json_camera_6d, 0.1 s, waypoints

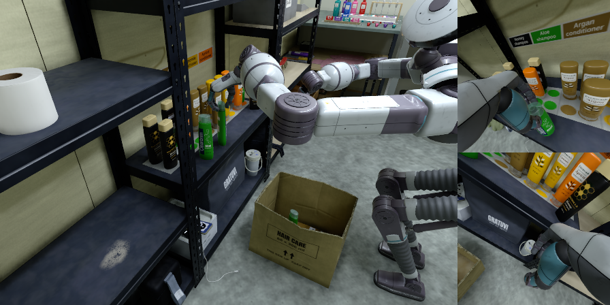R 336 -168 1623, 13 86 49, -87 -13 47, 51, tips 21 22 153, 30 93 155, 6 94 155. L -33 -209 1301, -4 70 71, 97 -13 18, 27, tips 22 -33 153, 30 -81 155, 6 -79 155. Base. Camera 1339, 0 -83 -55
{"right": {"position": [0.336, -0.168, 1.623], "rotation": [-0.468, 0.490, -0.736, -0.873, -0.130, 0.469], "gripper": 0.051, "thumb": [0.021, 0.022, 0.153], "index": [0.030, 0.093, 0.155], "middle": [0.006, 0.094, 0.155]}, "left": {"position": [-0.033, -0.209, 1.301], "rotation": [-0.218, -0.700, 0.680, 0.975, -0.126, 0.183], "gripper": 0.027, "thumb": [0.022, -0.033, 0.153], "index": [0.030, -0.081, 0.155], "middle": [0.006, -0.079, 0.155]}, "base": [0.000, 0.000, 0.000]}

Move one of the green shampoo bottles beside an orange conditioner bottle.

{"right": {"position": [0.335, -0.169, 1.623], "rotation": [-0.468, 0.498, -0.730, -0.874, -0.140, 0.465], "gripper": 0.050, "thumb": [0.021, 0.022, 0.153], "index": [0.030, 0.093, 0.155], "middle": [0.006, 0.094, 0.155]}, "left": {"position": [-0.033, -0.209, 1.301], "rotation": [-0.209, -0.702, 0.681, 0.977, -0.120, 0.176], "gripper": 0.009, "thumb": [0.025, -0.068, 0.140], "index": [0.029, -0.059, 0.147], "middle": [0.006, -0.070, 0.150]}, "base": [0.000, 0.000, 0.000]}
